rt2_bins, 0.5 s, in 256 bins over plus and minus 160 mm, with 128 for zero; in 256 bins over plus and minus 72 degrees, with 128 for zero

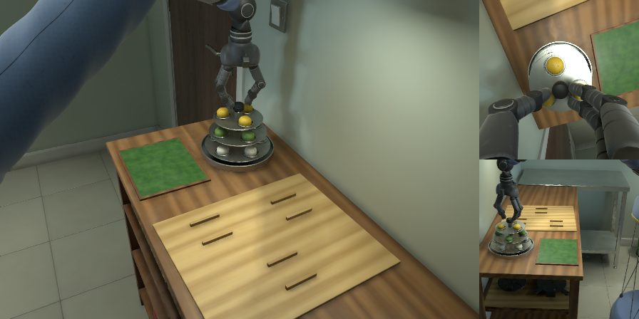R 961 -20 184, 0 -1 -100, -77 64 -1, 32, tips 0 -28 176, 15 26 178, -15 27 178. Base. Camera 160 -738 710, 62 54 -57, 68 -74 3

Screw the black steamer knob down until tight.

0 128 131 128 127 129 221 199 128 127 129 128 128 128 128 128 128 128 128 128
